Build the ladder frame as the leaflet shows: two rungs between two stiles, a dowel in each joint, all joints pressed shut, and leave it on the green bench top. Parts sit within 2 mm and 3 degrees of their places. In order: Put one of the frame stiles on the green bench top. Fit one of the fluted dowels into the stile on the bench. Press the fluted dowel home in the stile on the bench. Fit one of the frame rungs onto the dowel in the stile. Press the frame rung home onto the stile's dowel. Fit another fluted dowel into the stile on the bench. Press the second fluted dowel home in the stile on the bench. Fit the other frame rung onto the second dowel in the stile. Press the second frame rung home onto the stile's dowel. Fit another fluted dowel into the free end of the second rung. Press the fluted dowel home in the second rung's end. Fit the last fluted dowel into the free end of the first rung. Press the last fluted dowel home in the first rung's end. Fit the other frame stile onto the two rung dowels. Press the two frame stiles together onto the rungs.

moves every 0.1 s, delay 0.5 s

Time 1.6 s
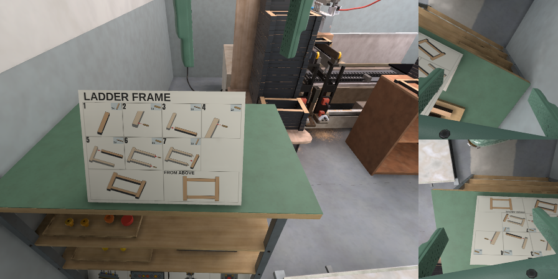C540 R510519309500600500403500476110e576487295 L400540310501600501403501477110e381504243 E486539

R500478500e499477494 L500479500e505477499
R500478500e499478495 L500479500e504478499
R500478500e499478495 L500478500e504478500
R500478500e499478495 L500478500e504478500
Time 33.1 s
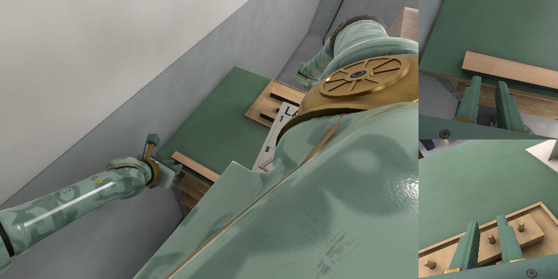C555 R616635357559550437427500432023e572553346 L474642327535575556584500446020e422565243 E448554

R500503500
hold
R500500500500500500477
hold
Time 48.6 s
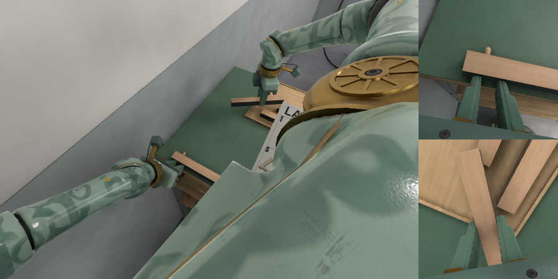C555 R546636389500600500512500401022e582539342 L474647329535575556584500446020e426567245 E448554

R451505474500474500500
R456506475500478501500
R467511477499484500500
R478515481499490500500
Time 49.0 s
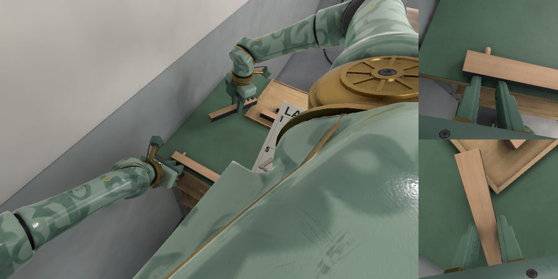C555 R520638380499600500556500417022e570543349 L474647329535575556584500446020e426567245 E448554

R488517487
R494514493500499501500
R498510496
R499506498
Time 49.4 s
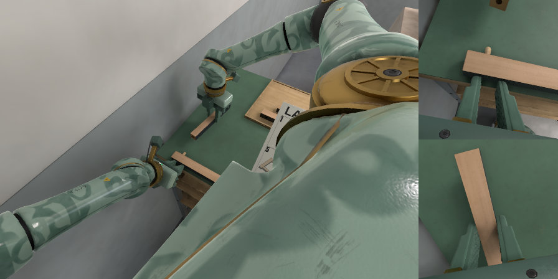C555 R501641370500600500581500441022e558547353 L474647329535575556584500446020e426567245 E448554

hold
hold
hold
hold
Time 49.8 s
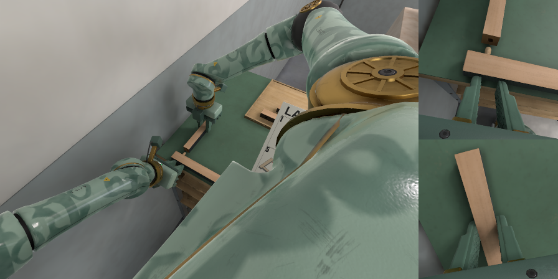C555 R496647365500600499584500446022e554550353 L474647329535575556584500446020e426567245 E448554

R501503499
R501502499
R501501499
R500500498
R499500497
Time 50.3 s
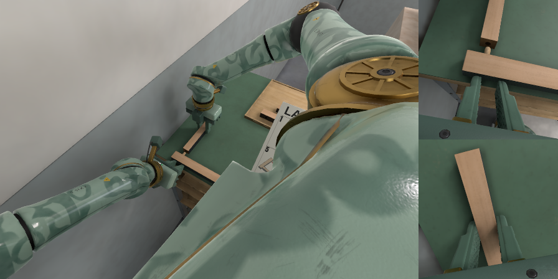C555 R496648366499600499584500446022e554550353 L474647329535575556584500446020e426567245 E448554

R498500495
R496500493
R495500491
R495500490
R495500491
R495500492
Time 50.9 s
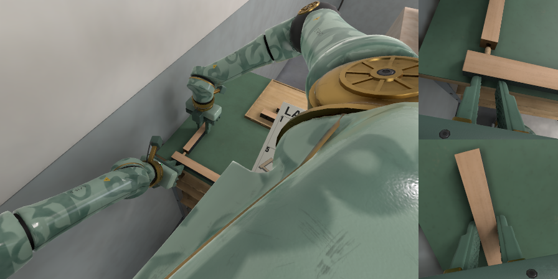C555 R496647365499600499584500446022e554550353 L474647329535575556584500446020e426567245 E448554

R496500493
hold
hold
hold
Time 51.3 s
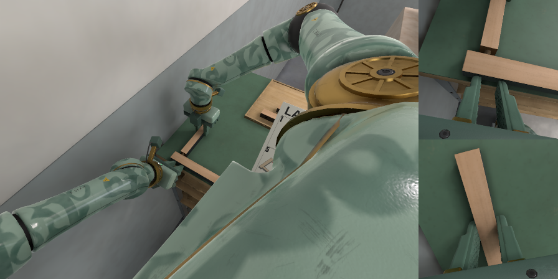C555 R494648362500600499584500446022e553551353 L474647329535576555584500446020e426567245 E448554

R499500498
R500500500
R501500502
R502500503500499500510
hold
R501500501
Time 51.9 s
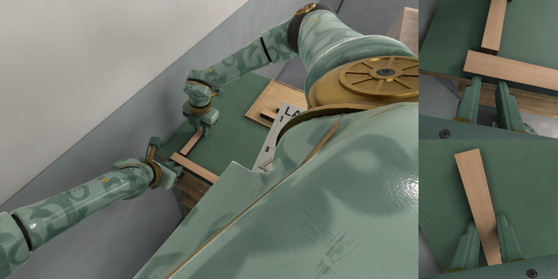C555 R494648361500600500584500446022e553551353 L473647328535576555584500447020e425567245 E448554

hold
R501499501499501501500
R505499507498500502500
R510500514497500502500
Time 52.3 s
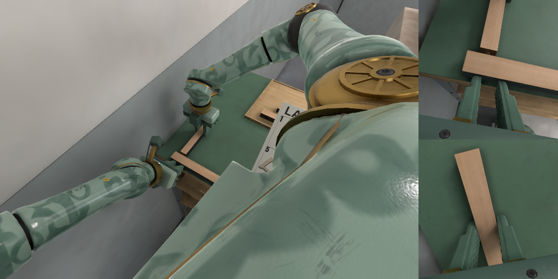C555 R494648362500600500585500447032e553551353 L474647329535575555584500446020e426567245 E448554

R515500523495500503500
R519499530493500505500
R522499534492500505500
R521499532492500505500
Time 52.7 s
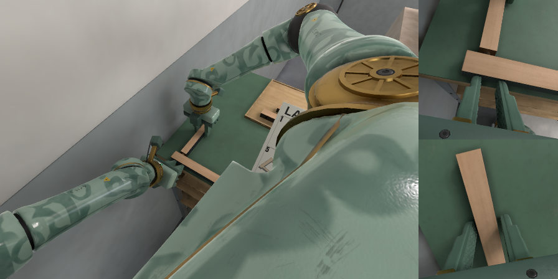C555 R495648363499600499584500446032e554551353 L474647329535575556584500446020e426567245 E448554

R518499527493500504500
R513499519496500503500
R506499510498500502500
hold
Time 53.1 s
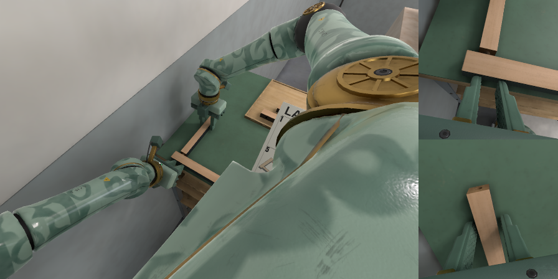C555 R501648373494599490585500447032e557551352 L474647329535575556584500446020e426567245 E448554

hold
R500499499500500499468
hold
hold
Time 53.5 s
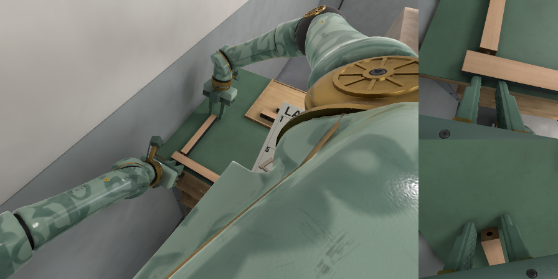C555 R508647383488598482584500446032e557552352 L474647329535575556584500446020e426567245 E448554

R501500500
hold
R499500498
R498500496
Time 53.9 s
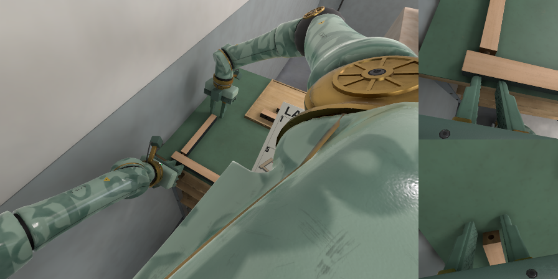C555 R508647384488598481585500447002e556552352 L474647329535575556584500446020e426567245 E448554

R496500493
R494499490
R493499488
R491499486
R489499484
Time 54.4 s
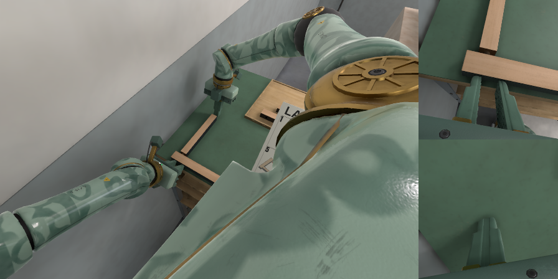C555 R507647383489598481585500447000e556552352 L474647329535575556584500446020e426567245 E448554

R488499483
R489500484
R490500485
hold
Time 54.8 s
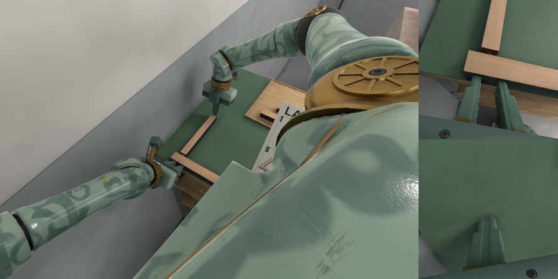C555 R506647381489598483584500446000e557551352 L473647328535576555585500447020e425567245 E448554

R491500488
hold
hold
R494500493
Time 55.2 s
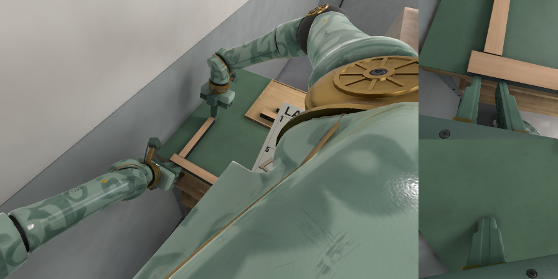C555 R505647378490598484584500446000e558551352 L472647327534577555585501447020e425566244 E448554

R497499497
R501494504
R506488509498500502500
R513476511500502500500
R521465511503505498500
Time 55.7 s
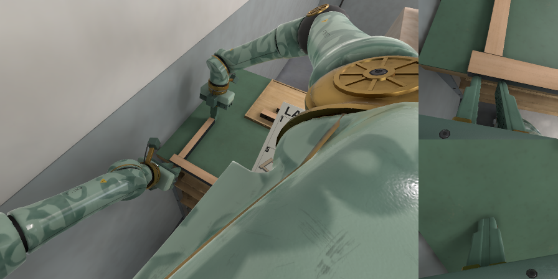C555 R505647378491598484584500446000e558551352 L472648327534577554585501447020e425566244 E448554

R528459506506508496500
R535457503508511494500
R540458501509513492500
R544460500510514491500
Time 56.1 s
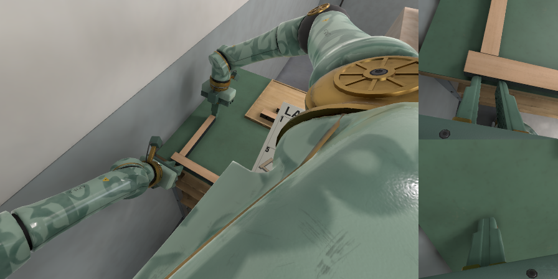C555 R507644381489598483584500446000e560549352 L474647329535576555584500446020e426567245 E448554

R548463500510515489500
R551466500510516488524
R554469500510517487500e529492478
R557473499509518485500e525496478
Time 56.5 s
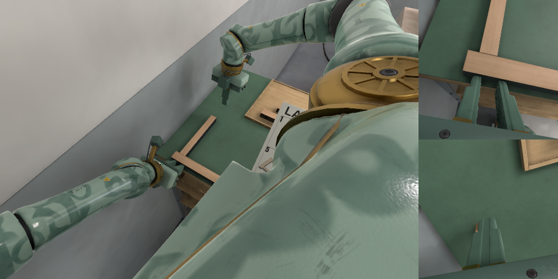C555 R519627384494600493577500436000e576540346 L474647329535575556584500446020e426567245 E448554

R560479498509519484500e520495480
R561484498508519483500
R563489498507519482500
R563495497506520481500
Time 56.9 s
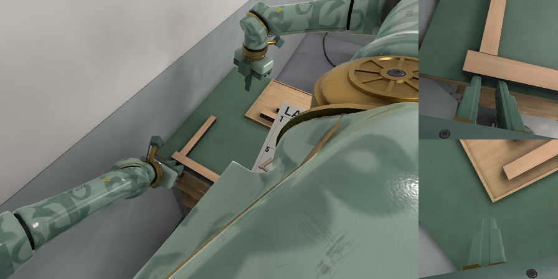C555 R539612384510599508561501421019e590534336 L474647329535575556584500446020e426567245 E448554

R563503496505520480500
R563509495503519480500
R560514495502518481500
R558519494501518481500
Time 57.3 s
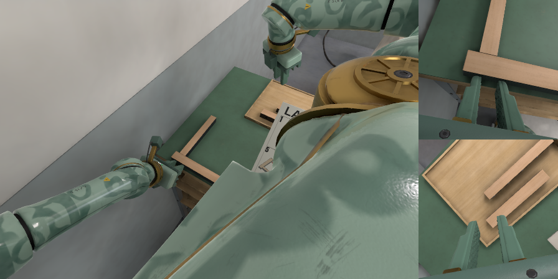C555 R564604383534593514538500407024e598532328 L474647329535575556584500446020e426567245 E448554

R555525494500518482500
R551530494499516484500
R548533495498515485500
R544534495498513486500
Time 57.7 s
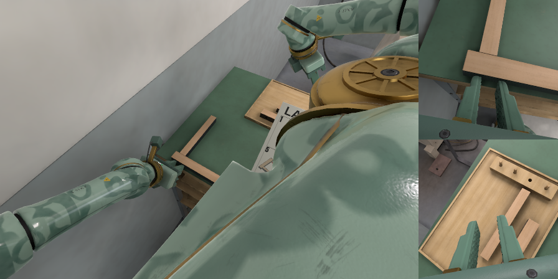C555 R590606382561579506510500401024e597530329 L474647329535575556584500446020e426567245 E448554

R536533496499510489500
R528531496499507492500
R517523497
R509516498500501499500
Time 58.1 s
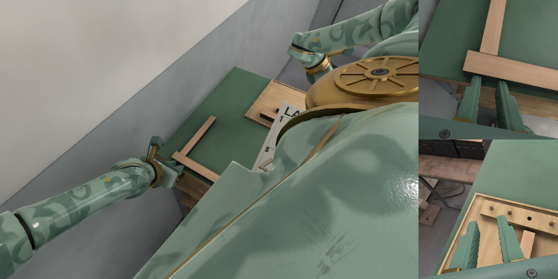C555 R610616379576565490488499401024e592534334 L474647329535575556584500446020e426567245 E448554

R504508499
hold
hold
hold
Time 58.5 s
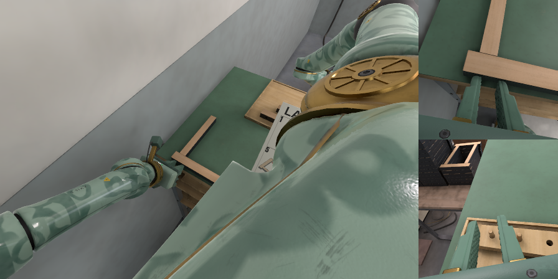C555 R627631377583550475471500404024e576549345 L474647329535575556584500446020e426567245 E448554

R501501500 L501499498
R501503500 L502499496
R501507500 L507500492
R501509500 L514500488
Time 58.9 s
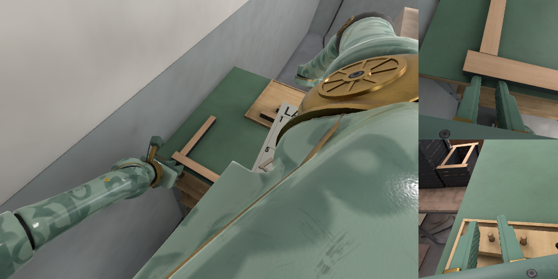C555 R628634377583550475471500404024e575551345 L474647329535575556584500446020e426567245 E448554

R502510500 L522500484
R501510500 L527499482
R500507500 L529499481
R500504500 L529499481
R500502500 L528499482
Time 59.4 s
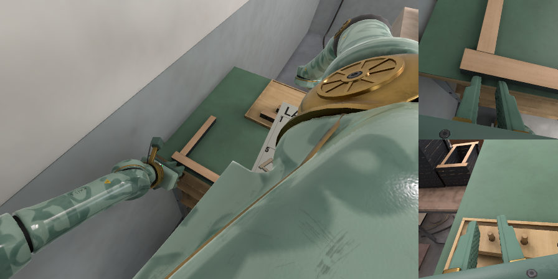C555 R628636377583550475471500404024e573554345 L477647327535575556584500446020e425569243 E448554

R500501500500500500476 L527499483
L522499487e508515494
R500499500 L517500492
R500496499 L510500497
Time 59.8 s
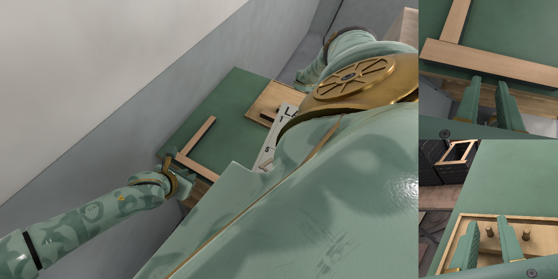C555 R629640377583550475471500404024e571557345 L486647320535575555584500446020e425574240 E448554

R500491499
R499482500500500501500
R495475501500499502500
R485474504501497504500
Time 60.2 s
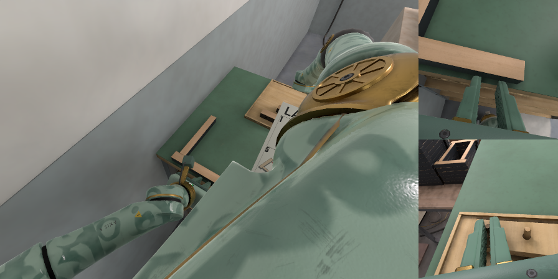C555 R629640377583550475471500404006e571558345 L497647314535575555584500446020e428580238 E448554

R474477507502494508500
R461483509503490512500
R451489511503488515500
R444492511502486517500
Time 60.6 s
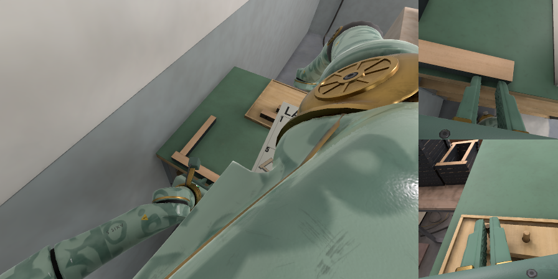C555 R628635377583551475471500404006e576550345 L500647313535575555584500446020e430581237 E448554

R442493508501485518500
R442495504500484519500
R441496500499484520500
R440497496498484521500e511496490
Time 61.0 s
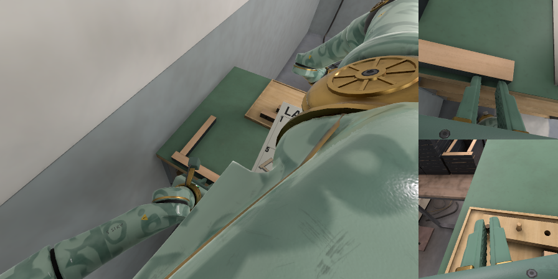C555 R618627380578560484480500402006e584540341 L499647313535575555584500446020e430581237 E448554

R440499492497483521500e509498491
R440500488495483521500e507499493
R441501483494483521500e505500495
R442502478493483521500e504502496
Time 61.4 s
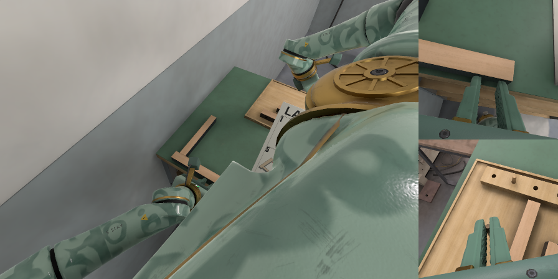C555 R592624384560580502504499400006e591534335 L499647313535575555584500446020e430581237 E448554

R445504474492483520500e502503498
R447505470490483520500e500503500
R449506467489483519500e497503503
R451507462488483518500e497503504
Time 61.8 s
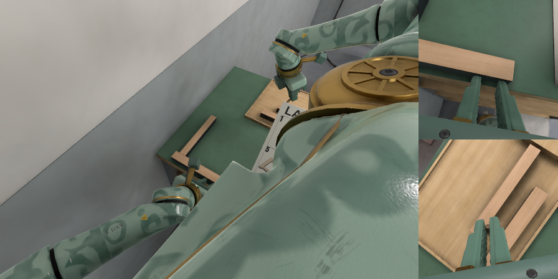C555 R567623380533594509528499404006e594533332 L499647313535575555584500446020e430581237 E448554

R454508459487483517500e493505507
R457509456487484516500
R460510454486485515500
R464510452486486513500
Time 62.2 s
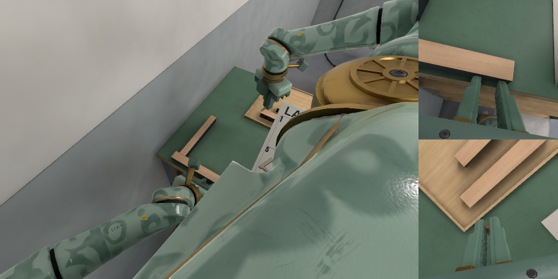C555 R545625369504600502551500414006e594535332 L499647313535575555584500446020e430581237 E448554

R468511451486486512500
R473511454488488510500
R477511459491491508500
R483509471494494505500
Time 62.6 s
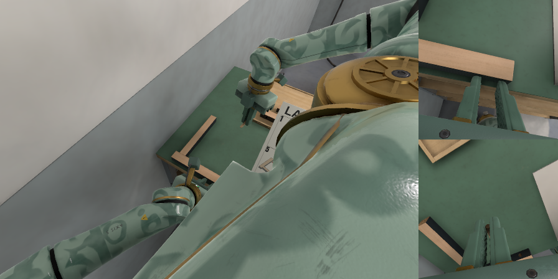C555 R526628352483597483570500428006e590536336 L500647313535575555584500446020e429581237 E448554

R490506481496497502500
R496503491
hold
hold
